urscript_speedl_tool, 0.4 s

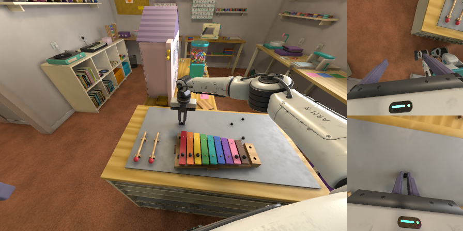R 49 515 471, 0 100 0, 99 0 -10, 14. L -415 278 44, 0 100 0, 97 0 24, 128. Base. Head -14 44. Camera 537, 0 69 72, 100 0 0

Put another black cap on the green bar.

speedl(in_tool([-0.005, 0.003, -0.040, 0.00, 0.00, 0.00]), a=5) # right
rq_move(255) # right
speedl(in_tool([0.000, 0.000, 0.000, 0.00, 0.00, 0.00]), a=5) # left
rq_move(0) # left
set_base([0.000, 0.000, 0.000])
set_head([0.00, 0.00])
